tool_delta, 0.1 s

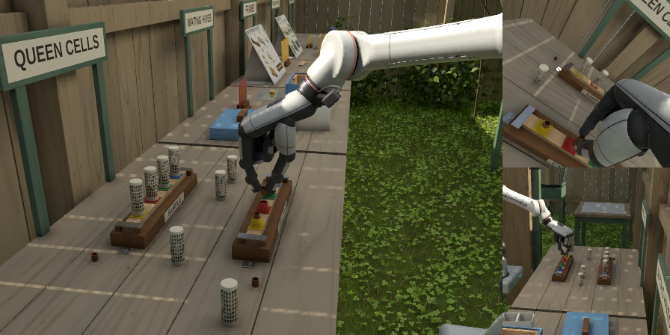R 24 370 879, -4 100 1, -98 -4 20, 0, tips 21 53 176, 23 81 178, 9 64 89, -15 60 80, -31 60 72. Camera 471, 0 36 93, 100 0 0

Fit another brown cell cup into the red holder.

R499499510497501500500t501510497i502491497m500500500r500500500l501500500
